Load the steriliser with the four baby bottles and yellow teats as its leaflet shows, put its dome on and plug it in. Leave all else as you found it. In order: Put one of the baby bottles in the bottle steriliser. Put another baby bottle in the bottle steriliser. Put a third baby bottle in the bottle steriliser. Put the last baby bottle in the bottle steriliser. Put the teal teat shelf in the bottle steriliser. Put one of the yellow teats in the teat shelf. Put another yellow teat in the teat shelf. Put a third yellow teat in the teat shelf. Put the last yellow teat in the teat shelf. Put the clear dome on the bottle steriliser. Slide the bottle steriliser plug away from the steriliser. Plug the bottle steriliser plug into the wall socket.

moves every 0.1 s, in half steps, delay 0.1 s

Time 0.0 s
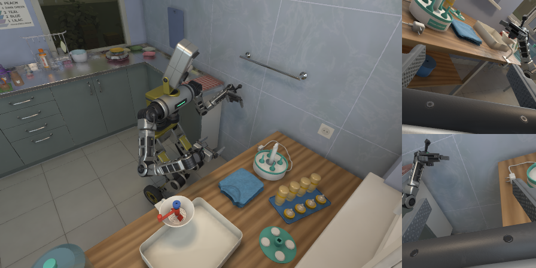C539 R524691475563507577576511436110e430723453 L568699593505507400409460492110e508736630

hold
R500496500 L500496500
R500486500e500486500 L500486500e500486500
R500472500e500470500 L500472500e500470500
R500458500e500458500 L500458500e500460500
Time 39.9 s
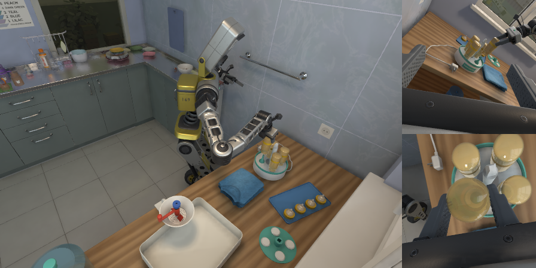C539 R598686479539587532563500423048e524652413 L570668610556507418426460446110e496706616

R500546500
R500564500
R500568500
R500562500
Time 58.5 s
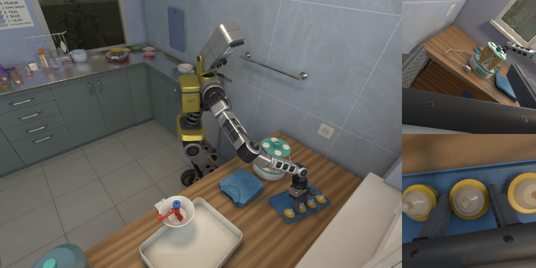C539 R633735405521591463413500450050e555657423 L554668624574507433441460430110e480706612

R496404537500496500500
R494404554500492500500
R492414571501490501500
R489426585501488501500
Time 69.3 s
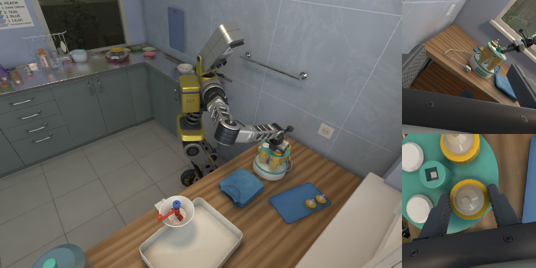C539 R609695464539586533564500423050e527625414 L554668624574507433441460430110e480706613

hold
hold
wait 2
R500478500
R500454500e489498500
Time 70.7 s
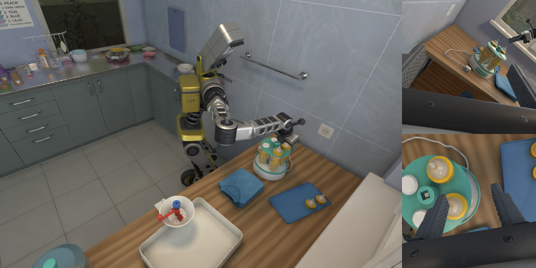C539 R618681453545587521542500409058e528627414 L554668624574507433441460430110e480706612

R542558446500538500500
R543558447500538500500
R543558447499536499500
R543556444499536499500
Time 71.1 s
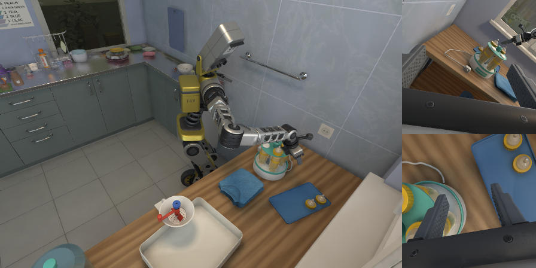C539 R628693442549587509516501401058e535632414 L554668624574507433441460430110e480706612

R542556446500538500500
R542556446500538500500
R542558446499536499500
R542556446497536500500
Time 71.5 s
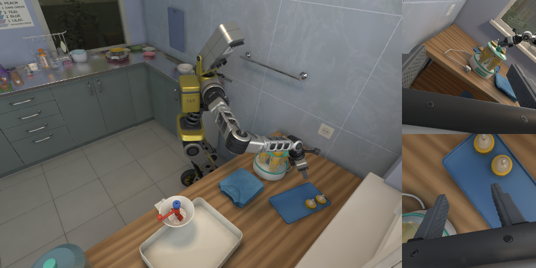C539 R636703431550587497492501400058e541639415 L554668624574507433441460430110e480706612

R540556447499538501500
R540556447500538500500
R538552450500534500500
R533546455499530499500
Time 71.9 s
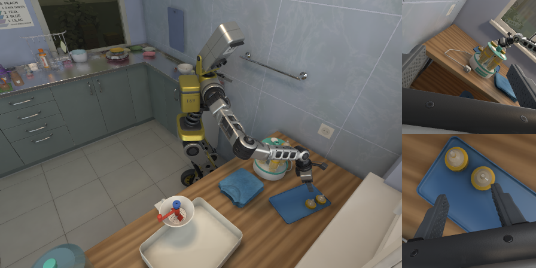C539 R645717418546587482462500407058e552652421 L554668624574507433441460430110e480706612

R525532466499522499500
R515520481499514499500
R507508493
R503502497500502500500
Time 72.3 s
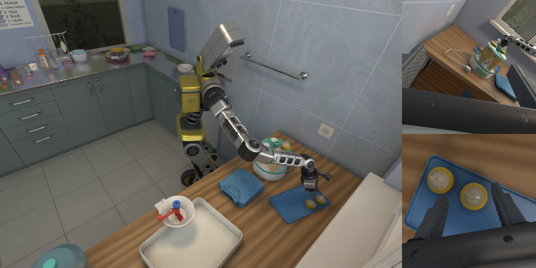C539 R650723412543587475449500414058e557657424 L554668624574507433441460430110e480706612

hold
hold
R501516501
R501534501497498500500
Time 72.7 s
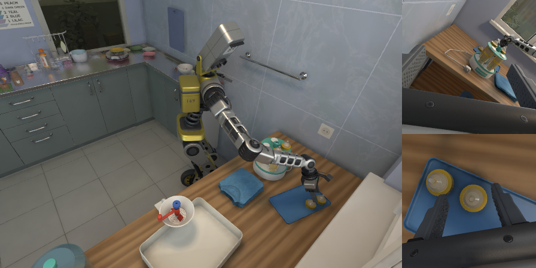C539 R650724412543587475449500414058e557657425 L554668624574507433441460430110e480706612

R500552500
R500560500
R500556500
R500546500
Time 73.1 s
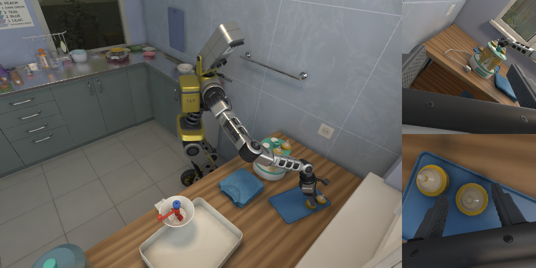C539 R650735412543587474450499414058e559663428 L554668624574507433441460430110e480706612

R500530500
R500518500
hold
hold
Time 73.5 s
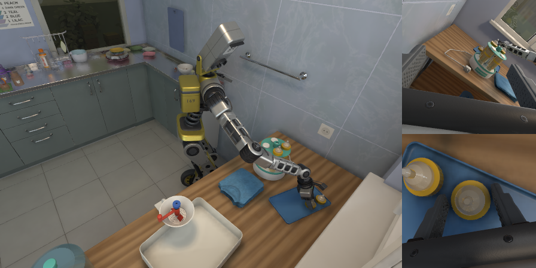C539 R650741412543587474450499414058e560665429 L554668624574507433441460430110e480706612

R500500500500500500460
R500500500500500500460
R500500500500500500460
R500500500500500500490
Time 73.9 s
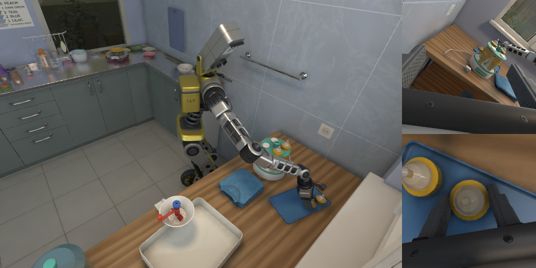C539 R650741412543587474450499414049e560665429 L554668624574507433441460430110e480706612

R500500500500500500490
R500500500500500500490
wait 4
R500478500
R500454500
R500426500
R500408503
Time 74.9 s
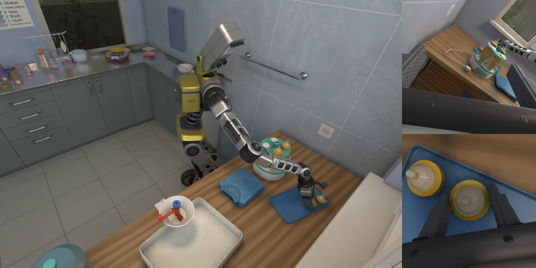C539 R650734412543587474450499414049e558661426 L554668624574507433441460430110e480706612

R499396501
R497394503
R493398513500502500500
R487402526500504500500
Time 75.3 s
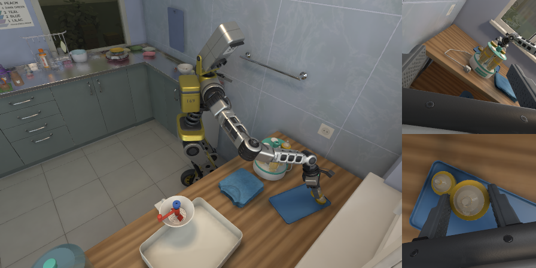C539 R650712413543586474450499414049e555652422 L554668624574507433441460430110e480706612

R479408543500506500500
R471420558501508501500
R465436571501510501500
R460448580500512500500
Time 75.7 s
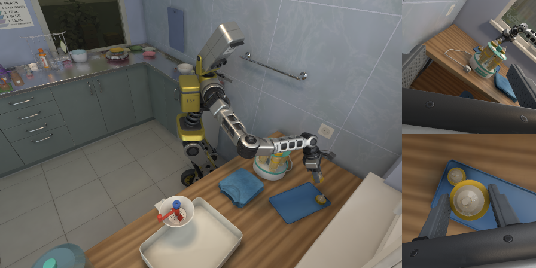C539 R646695421542586473446499416049e552648420 L554668624574507433441460430110e480706612

R458460587500512500500
R457468591501512501500
R456474592501512501500e523502510
R456474592500512500500
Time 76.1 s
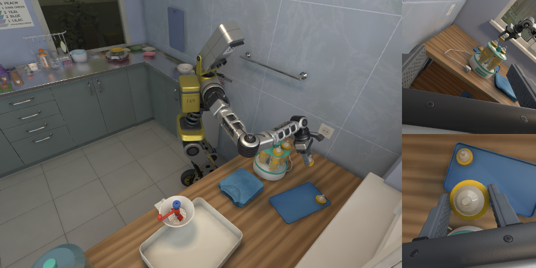C539 R637686439540586469439500420049e553647420 L554668624574507433441460430110e480706612

R456474592500512500500
R454474594501512501500
R454474594501512501500e558512540
R454476594501512501500e563494544
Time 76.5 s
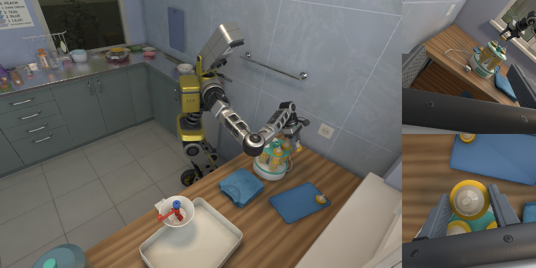C539 R626679461537586466432500427049e564649426 L554668624574507433441460430110e480706612

R456482595501512501500e561468540
R456490592501512501500e561440546
R458512584500512500500e554444544
R463538572500510500500e547464546
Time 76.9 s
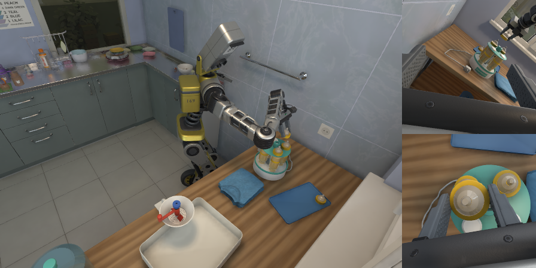C539 R616675481534586462426500433049e576640435 L554668624574507433441460430110e480706612

R478550548501506501500e530482530
R491546522e513490515
R497528506501502501500e503496503
hold
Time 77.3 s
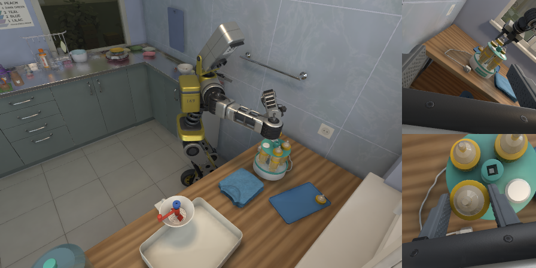C539 R612684489532586461423500436049e580637439 L554668624574507433441460430110e480706612

R500502500
hold
R500502500
R500518497499498501500e500500500
R500536497e501498499
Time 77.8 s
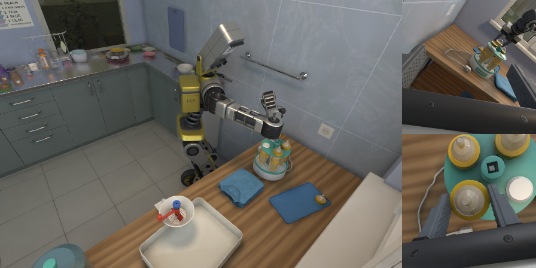C539 R612686489532587461423500436049e580637440 L554668624574507433441460430110e480706612

R501540496
R501534499
R500526500
R499518501500500500510
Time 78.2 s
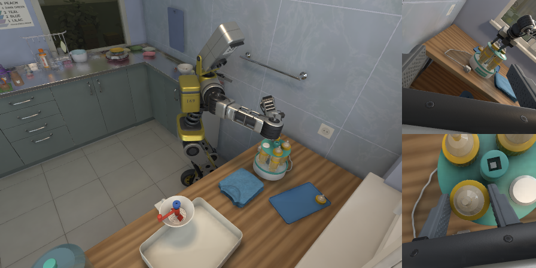C539 R612694488531587461423499436049e580639440 L554668624574507433441460430110e480706612

R500510500500500500508
hold
hold
hold
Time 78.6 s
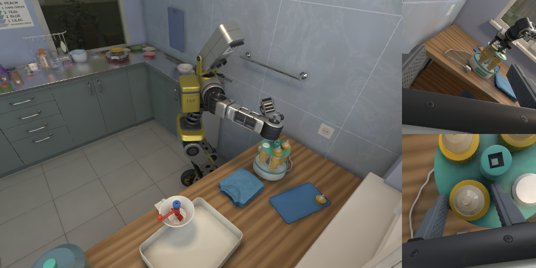C539 R612696488531587461423499436057e580640440 L554668624574507433441460430110e480706612

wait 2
R500474500
R504448496e497472494 Le500500500
R519436477499494499500
R536442452497490497500
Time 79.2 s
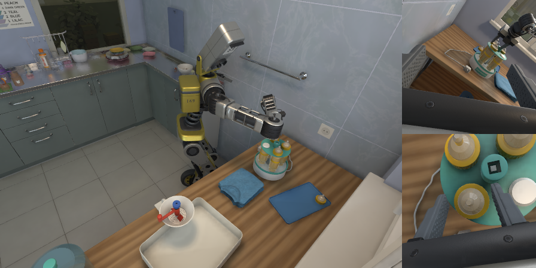C539 R614687486532586461424499435057e578635438 L554668624574507433441460430110e480706612

R554474430497486494500
R566506419495482493500
R569526414495480493500
R569530414495482493500
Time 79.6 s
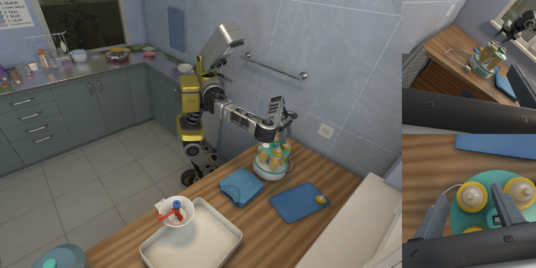C539 R627685470540584463433500426057e568636428 L554668624574507433441460430110e480706612

R567530415495482493500
R569530416495480493500
R567530415495480493500
R567530415497482492500e480504487
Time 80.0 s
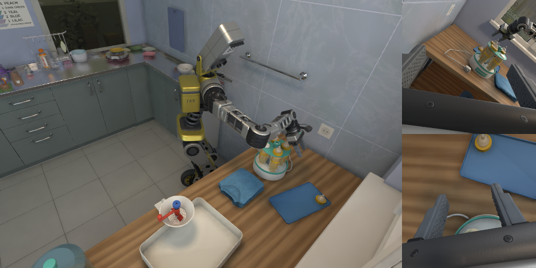C539 R641692452549581467443500418057e560638423 L554668624574507433441460430110e480706612

R569530416497482492500e487504493
R569530416497480492500e497504497
R567532415495480493500
R567534418495482493500
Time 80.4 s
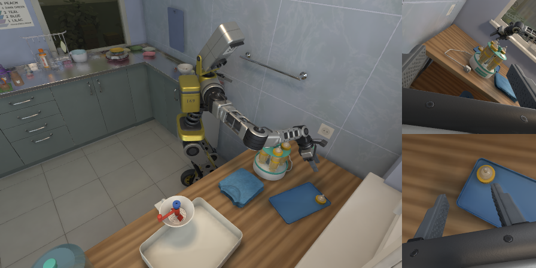C539 R654697436556578471454500411057e559639422 L554668624574507433441460430110e480706612

R561550428497482494500
R551566441497486494500
R532584462498490496500
R515592484
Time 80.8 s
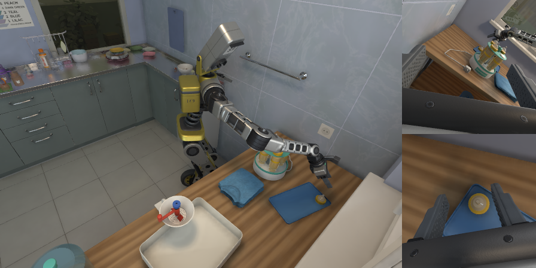C539 R666711420562575476465499406057e565644427 L554668624574507433441460430110e480706612

R504576496
R501552501
R500526503
hold
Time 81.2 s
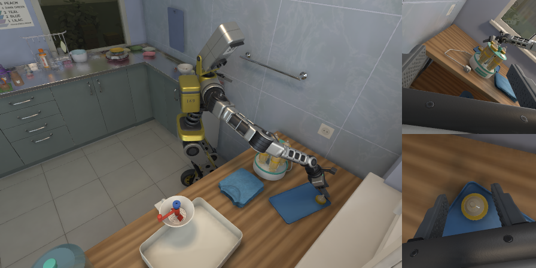C539 R667723420562575477465500406057e568649430 L554668624574507433441460430110e480706612

hold
hold
R500516500
R500534500
R500552500
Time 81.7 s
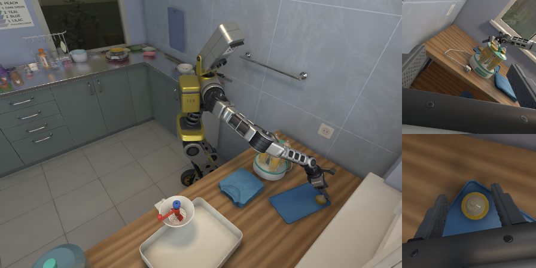C539 R667725420562575477465500406057e569650431 L554668624574507433441460430110e480706612

R500560500500500497500e519526523
R500558500
R500546500
R500532500
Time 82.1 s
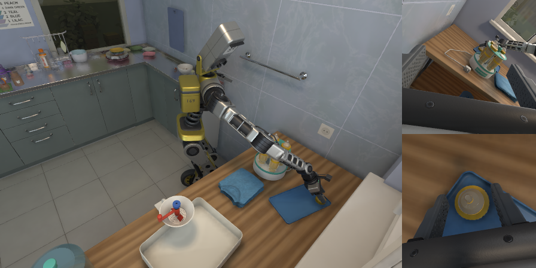C539 R667736420563574477465500406057e572655435 L554667624574507433441460430110e480706612

R500518500
hold
hold
hold
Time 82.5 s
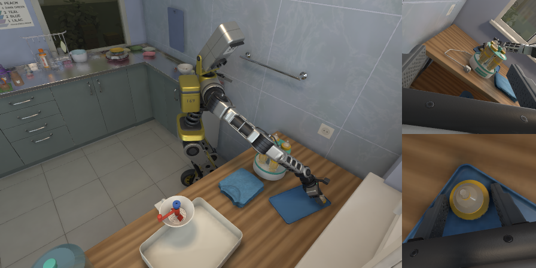C539 R667740420563574477465500406057e573658437 L554668624574507433441460430110e480706612

R500500500500500500460
R500500500500500500460
R500500500500500500460
R500502500500500500490
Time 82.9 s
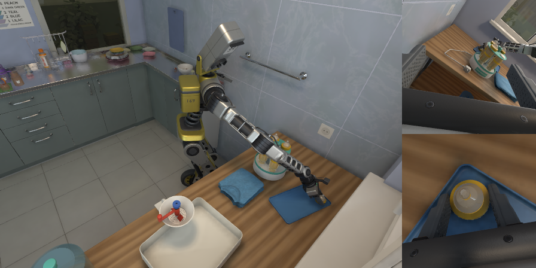C539 R667740420563574477465500406050e573658437 L554668624574507433441460430110e480706612

R500502500500500500490
R500502500500500500490
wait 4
R500478500
R500450500
R499418501500498500500
R493402507501494501500
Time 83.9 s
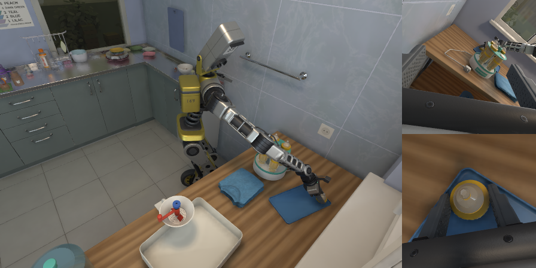C539 R667733420563574477465500406050e570652432 L554668624574507433441460430110e480706612

R486394515501488501500
R480396525500482500500
R469404537500476500500
R462416544500470500500
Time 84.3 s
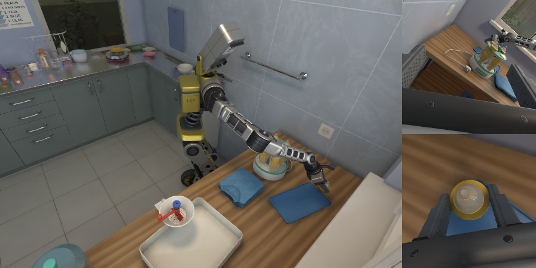C539 R663711424565574483475500403050e559643423 L554668624574507433441460430110e480706612

R461436546500468500500
R462454547501468501500
R458462548501468501500
R451462550500466500500
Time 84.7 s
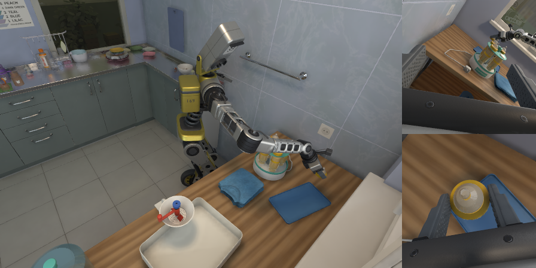C539 R656699432567574496495500400050e551640419 L554668624574507433441460430110e480706612

R444460555500464500500
R437460559501462501500
R429460562501460501500
R422458564500460500500
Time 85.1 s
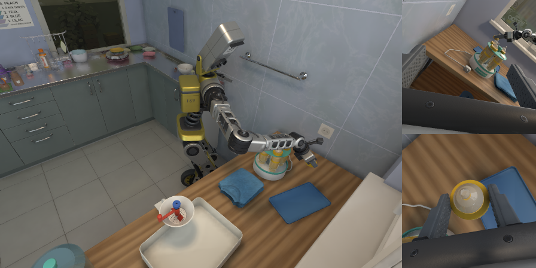C539 R642690445565574516524500403050e537638414 L554668624574507433441460430110e480706612

R418460566500462500500e440506491 Le500502500
R415462566501464501500
R415462566501466501500
R412466563501466501500
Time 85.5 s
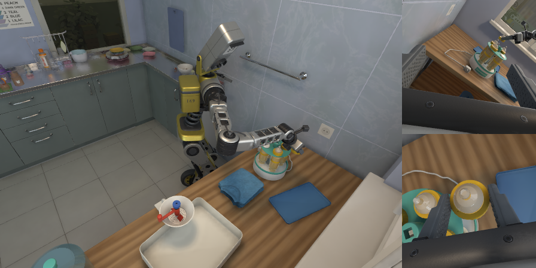C539 R625681459559574533549500413050e524639413 L554668624574507433441460430110e480706612

R411470565501466501500
R411480565501466501500
R415506560501466501500e458510505
R426532551501470501500
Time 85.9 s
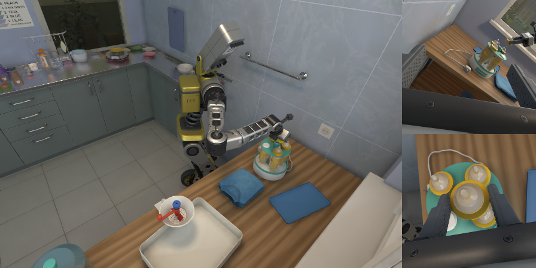C539 R606676473549574546569500427050e514640414 L554668624574507433441460430110e480706612

R453544533500482500500
R479544514
R496528502
R500510500
